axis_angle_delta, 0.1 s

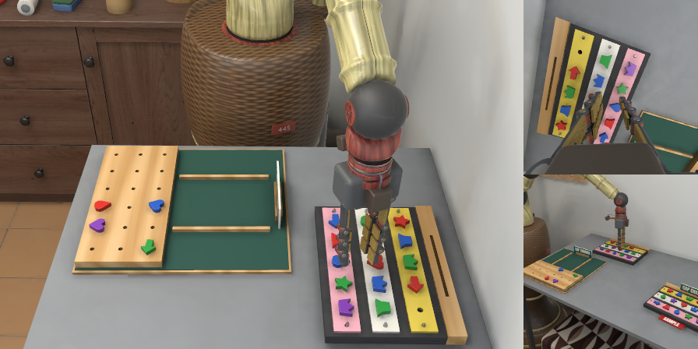R 743 -93 83, 0 0 -100, 1 -100 0, 35. Base. Camera 1393 -511 871, -72 28 -64, 35 94 1

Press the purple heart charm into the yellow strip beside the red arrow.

position: -3.2 -4.6 0.0; rotation: 0.00 0.03 -1.00 2.0
base: 0.0 0.0 0.0
